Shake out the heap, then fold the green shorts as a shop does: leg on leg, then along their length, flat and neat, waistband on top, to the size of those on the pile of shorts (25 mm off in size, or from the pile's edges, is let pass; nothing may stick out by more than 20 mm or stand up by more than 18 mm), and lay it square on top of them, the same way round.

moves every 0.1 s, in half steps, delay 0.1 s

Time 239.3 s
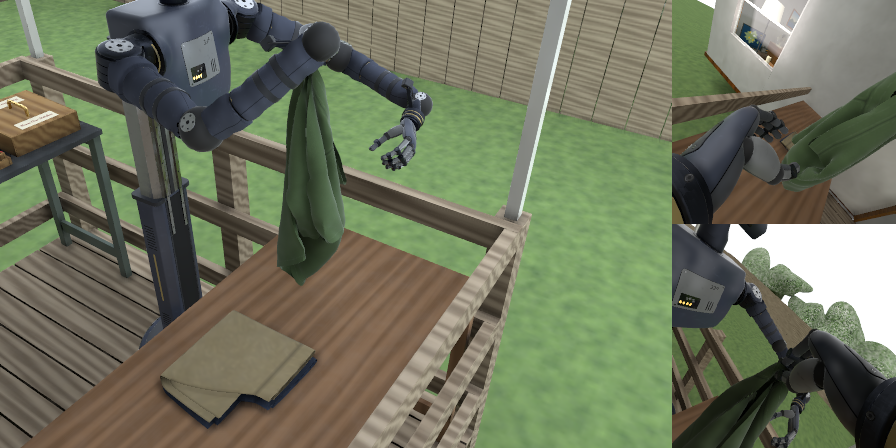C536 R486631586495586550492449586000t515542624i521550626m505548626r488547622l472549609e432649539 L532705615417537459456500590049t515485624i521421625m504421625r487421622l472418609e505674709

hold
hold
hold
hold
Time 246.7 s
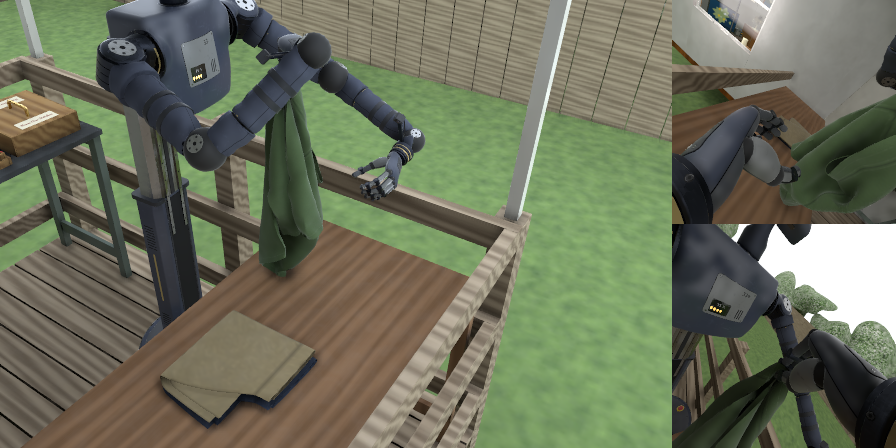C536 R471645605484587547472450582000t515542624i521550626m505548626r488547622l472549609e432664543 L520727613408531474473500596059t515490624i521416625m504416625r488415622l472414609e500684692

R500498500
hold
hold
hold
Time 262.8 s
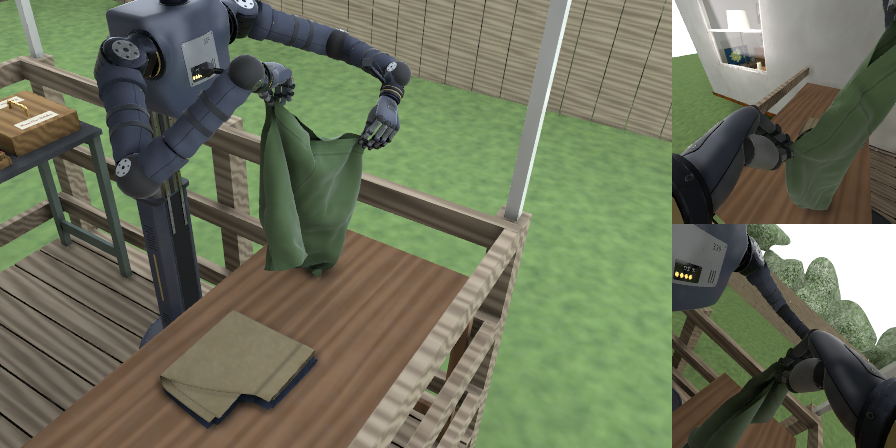C536 R464656586510592538527460588000t516542624i521551626m505548626r488547622l472549609e397670524 L521696616446579471475517595000t515462625i521450626m505452626r488453622l472451609e504668722

R491506486495512502500 L511470492499492484500
R491504486496512503500 L510470489499494484500
R493506487496512503500 L512468490499494484500
R493506487496512503500 L510470489499492484500
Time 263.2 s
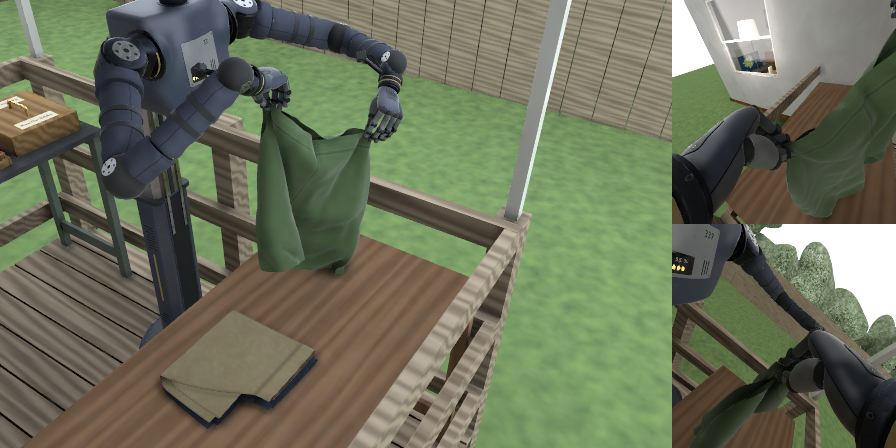C536 R462658583513593534536463586000t516542624i521551626m505548626r488547622l472549609e391669522 L524690614458585468472521594000t515462625i521449626m505452626r488453622l472451609e505664723

R492506489497512501500 L510470489498492486500
R492506489497512501500 L507470490498494486500
R492506489496512503500 L507468490498494486500
R492506489495512502500 L506470489498494486500
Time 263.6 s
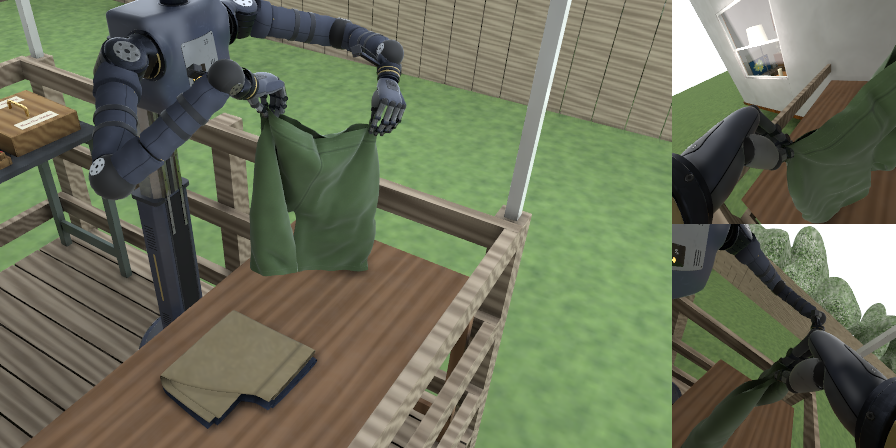C536 R461660581514594531544466583000t516542624i521551626m505548626r488547622l472549609e386668521 L527685611470589466470525592000t515462625i521449626m505452626r488453622l472451609e506660723

R492506489496512500500 L506470489498494486500
R492506489497510501500 L506472489500494487500
R492506489497510501500 L504472488500494487500
R494506490496510503500 L502474488498494487500
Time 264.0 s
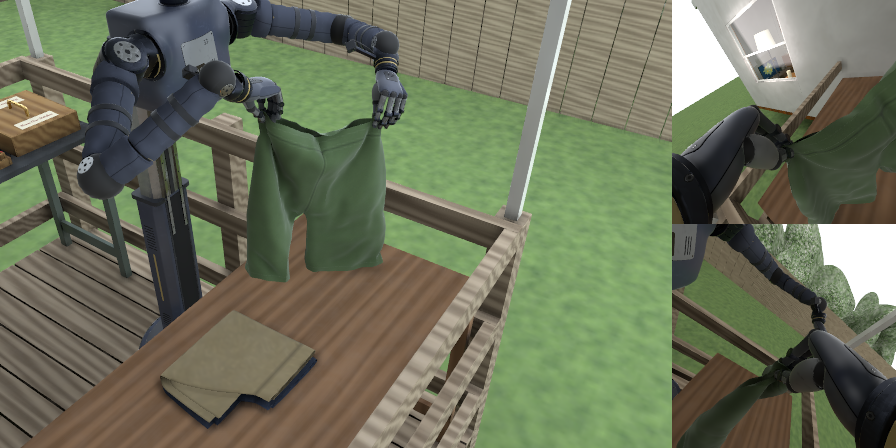C536 R459662578516595527551468580000t516542624i521551626m505548626r488547622l472549609e380667520 L529679609481591464469529590000t515462625i521449626m505452626r488453622l472451609e507657722

R493504492496510503500 L504474488498494487500
R493504492497510501500 L503474490499494488500
R494504490497508501500 L501476489499496488500
R493504492497508501500 L501476489498496490500e505484496
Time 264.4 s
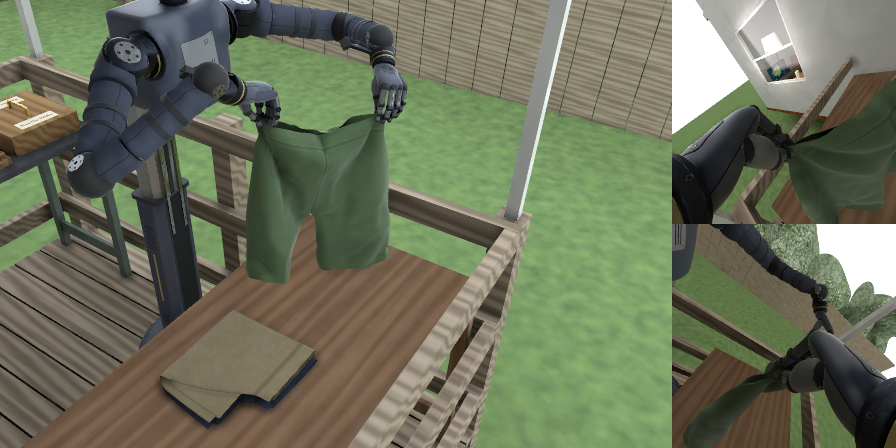C536 R458664576517596524557471577000t516542624i521551626m505548626r488547622l472549609e376666520 L530674606491592463467533589000t515462625i521449626m505452626r488453622l472451609e508655721

R495504493497508501500 L501478489500496491500
R497504494497508501500 L500478491500496491500
R497502494497506501500 L500480491499496493500
R494502495499506502500 L500482491499496493500
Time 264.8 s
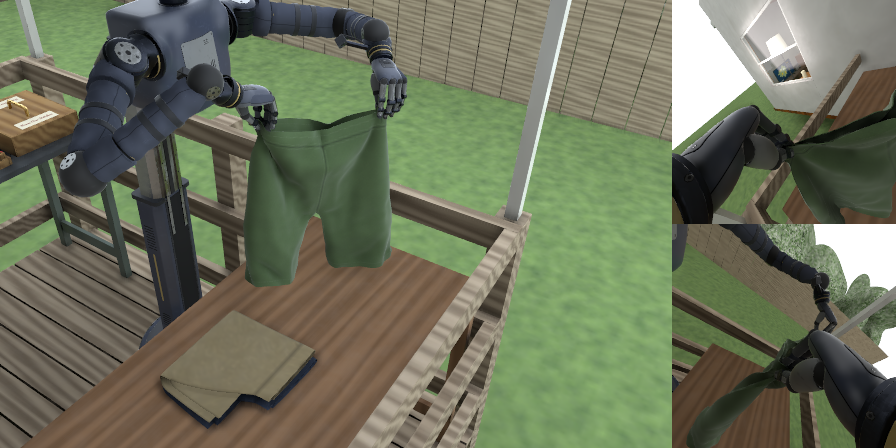C536 R457665574517596521562473574000t516542624i521551626m505548626r488547622l472549609e373665520 L531670604498593462467535588000t515462625i521449626m505452626r488453622l472451609e509652719

R496502495499506502500 L499484493499496493500
R496502495498506499500 L499484493499498493500
R496502495498504499500 L499486493499498493500
L499490497
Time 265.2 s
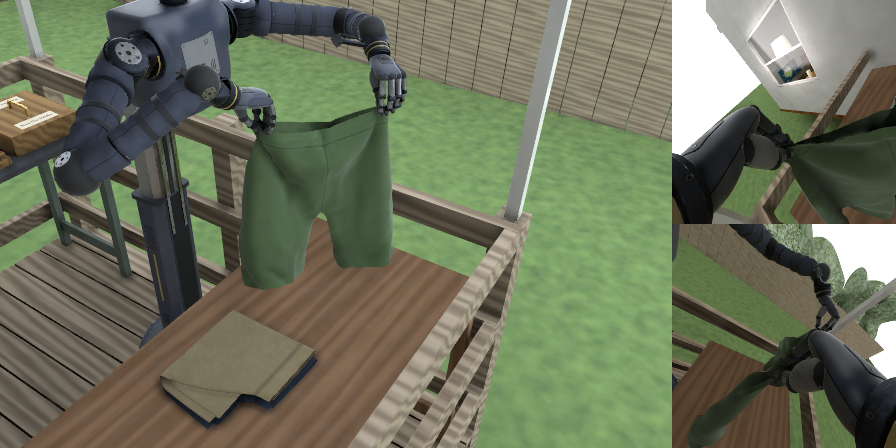C536 R456666573518596519565474571000t516542624i521551626m505548626r488547622l472549609e370665520 L531667602504592462467537587000t515462625i521449626m505452626r488453622l472451609e510651718

hold
hold
hold
hold
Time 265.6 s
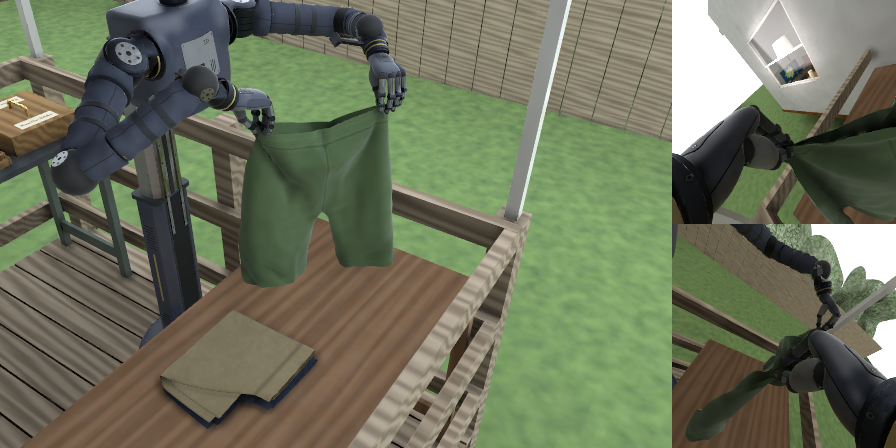C536 R456667572518597519565474571000t516542624i521551626m505548626r488547622l472549609e370665520 L531666602505592462467538586000t515462625i521449626m505452626r488453622l472451609e510651718

hold
hold
hold
hold
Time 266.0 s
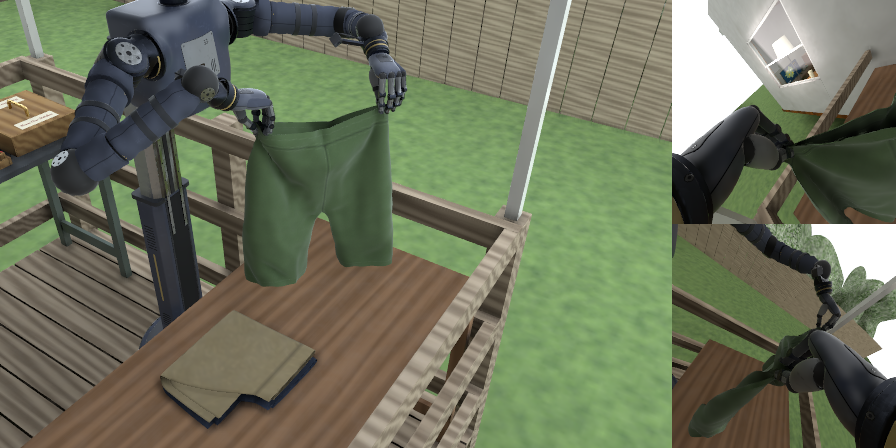C536 R456666572518597519565474571000t516542624i521551626m505548626r488547622l472549609e370665520 L531666602505592462467538586000t515462625i521449626m505452626r488453622l472451609e510651718

hold
hold
hold
hold
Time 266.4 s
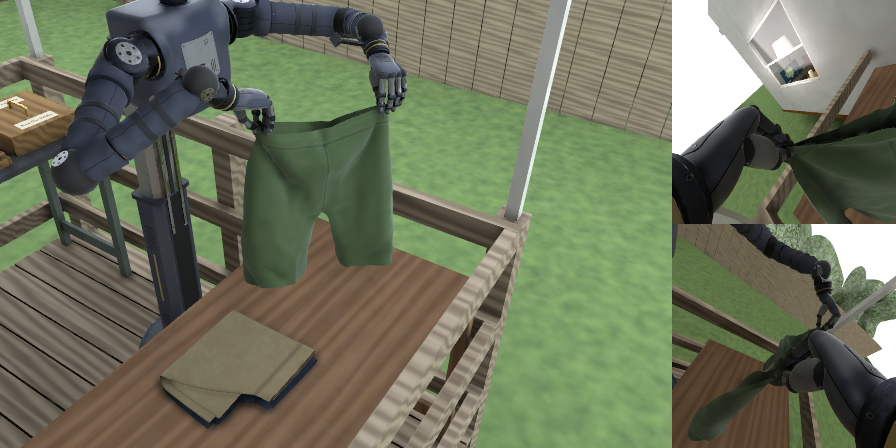C536 R456666572518597519565474571000t516542624i521551626m505548626r488547622l472549609e370665520 L531666602505592462467538586000t515462625i521449626m505452626r488453622l472451609e510651718

hold
hold
hold
hold
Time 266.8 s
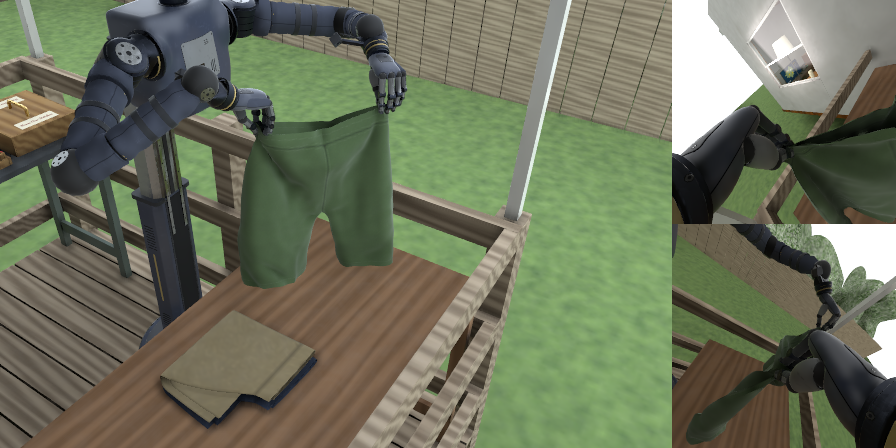C536 R456666572518597519565474571000t516542624i521551626m505548626r488547622l472549609e370665520 L531666602505592462467538586000t515462625i521449626m505452626r488453622l472451609e510651718

hold
hold
hold
hold
hold
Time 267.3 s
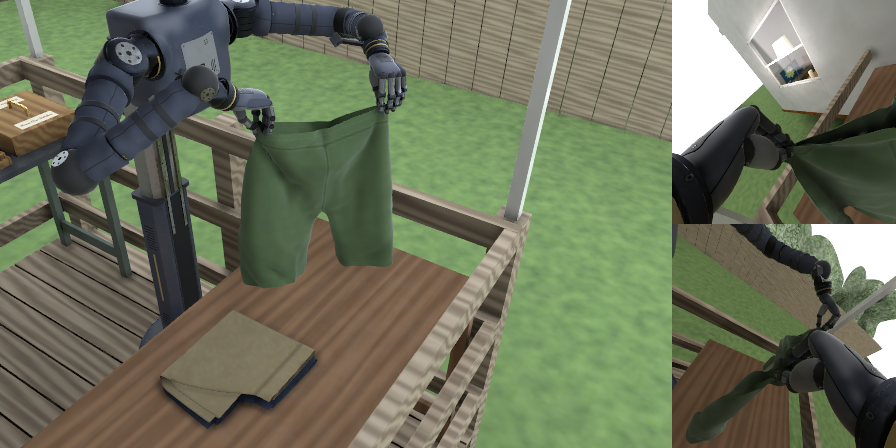C536 R456666572518597519565474571000t516542624i521551626m505548626r488547622l472549609e370665520 L531666602505592462467538586000t515462625i521449626m505452626r488453622l472451609e510651718

hold
hold
B500500499
B500500489
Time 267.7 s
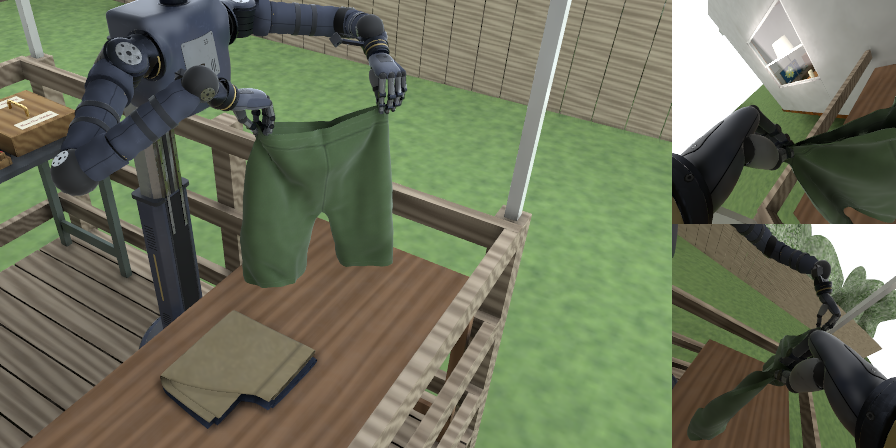C536 R456666572518597519565474571000t516542624i521551626m505548626r488547622l472549609e370665520 L531666602505592462467538586000t515462625i521449626m505452626r488453622l472451609e510651718

B500500471
R496496498500502500500 L497496496 B500500455
L495496493 B500500449
R494498495 B500500454
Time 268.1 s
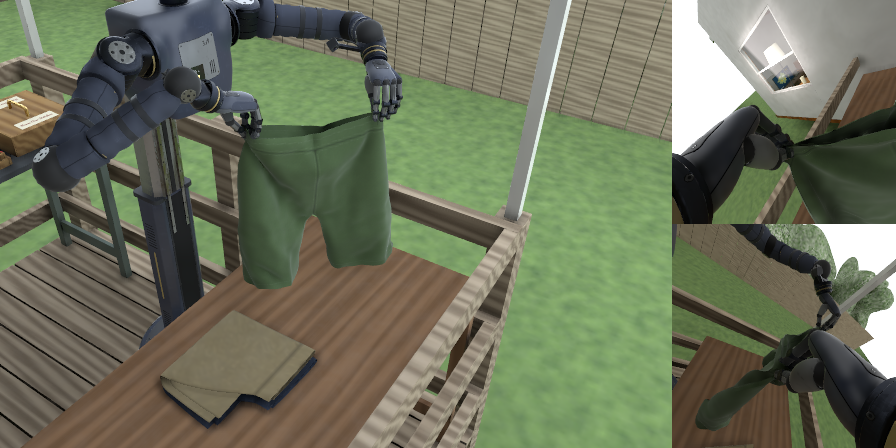C536 R446666565520597517573474563000t516542624i521551626m505548626r488547622l472549609e354664522 L524666585501592461477538590000t515462625i521449626m505452626r488453622l472451609e516651703

B500500468
B500500486
R507496508 L506498510
hold
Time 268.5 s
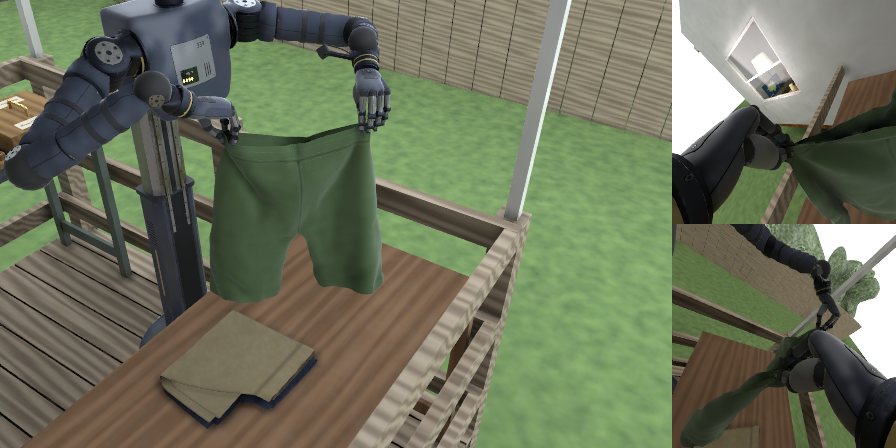C536 R440667561521597516577474558000t516542624i521551626m505548626r488547622l472549609e346664525 L519666577499592462483538591000t515462625i521449626m505452626r488453622l472451609e519651695

hold
hold
hold
hold
